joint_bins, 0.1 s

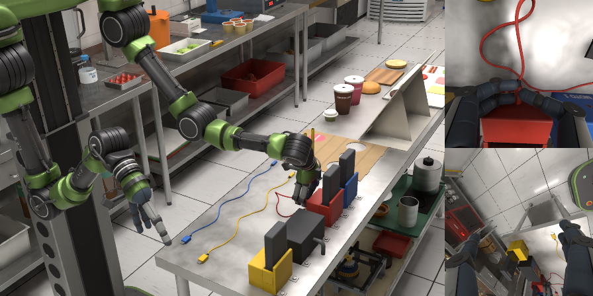R joints -5 4 133 -18 -82 -158, 532 -222 231, 32 0 -95, -88 37 -30, 126, tips 0 -75 146, 12 74 147, -12 74 147. L joints 3 34 59 -40 -90 -97, 653 324 34, -3 0 -100, 3 100 0, 2, tips 0 8 126, 12 -10 131, -12 -11 130. Torso joints 705. Base. Camera 1273 -909 965, -53 70 -47, 82 57 -7

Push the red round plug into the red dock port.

128 128 128 128 128 128 255 128 128 128 128 128 128 128 128 128 128 125 133 128 126 127 0 128 128 128 128 128 128 128 128 128 128 128 128 128
